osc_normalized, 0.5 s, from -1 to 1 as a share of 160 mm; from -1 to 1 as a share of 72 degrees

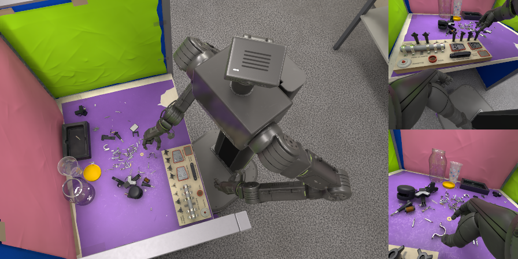R 305 -172 51, 30 37 -88, 79 -61 1, 24, tips 13 14 105, 13 65 106, 5 36 62, -9 34 55, -18 32 50. L 119 127 41, -48 -49 -73, -88 30 38, 81, tips 13 10 103, 18 -89 104, 3 -90 105, -11 -90 102, -24 -88 86. Base. Camera 457 249 1385, -25 -26 -93, -79 61 4

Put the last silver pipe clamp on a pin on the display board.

[0.082, 0.098, -0.213, 0.013, -0.008, -0.008, 0.50, 0.000, 0.014, 0.000, 0.000, -0.015, 0.000, 0.000, 0.000, 0.000, 0.000, 0.000, 0.000, 0.005, 0.000, -0.001, 0.000, 0.000, 0.000, 0.000, 0.000, 0.000, -1.00, 0.000, 0.000, 0.000, 0.000, 0.000, 0.000, 0.000, 0.000, 0.000, 0.000, 0.000, 0.000, 0.000, 0.000, 0.000, 0.000, 0.000, 0.000]
